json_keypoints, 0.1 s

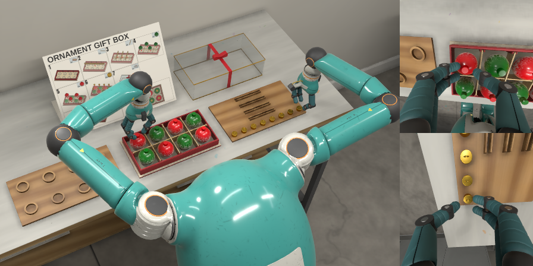R 376 -500 49, 2 0 -100, 100 0 2, 23, tips 0 -21 145, 12 20 146, -12 19 146. L 485 105 87, 1 7 -100, 0 -100 -7, 23, tips 0 21 145, 12 -19 146, -12 -19 147. Base. Camera -585 524 1543, 53 -33 -79, -47 -88 5
{"right": {"points": [373.6, -500.1, 169.1, 354.4, -500.2, 48.7, 397.3, -500.2, 49.5], "thumb": [0.0, -20.5, 145.3], "index": [11.5, 19.9, 146.1], "middle": [-11.5, 19.1, 146.5]}, "left": {"points": [483.6, 96.4, 206.4, 484.5, 83.4, 85.3, 484.5, 125.8, 88.2], "thumb": [0.0, 20.5, 145.4], "index": [11.5, -19.1, 146.4], "middle": [-11.5, -19.0, 146.5]}, "base": [0.0, 0.0, 0.000]}

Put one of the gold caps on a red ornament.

{"right": {"points": [375.6, -499.6, 161.4, 356.4, -499.8, 41.0, 399.2, -499.7, 41.8], "thumb": [0.0, -20.6, 145.2], "index": [11.5, 19.6, 146.0], "middle": [-11.5, 20.0, 146.5]}, "left": {"points": [480.0, 109.6, 224.5, 480.7, 96.6, 103.4, 480.7, 139.0, 106.3], "thumb": [0.0, 20.7, 145.4], "index": [11.5, -18.9, 146.4], "middle": [-11.5, -19.4, 146.5]}, "base": [-0.1, 0.1, 0.000]}
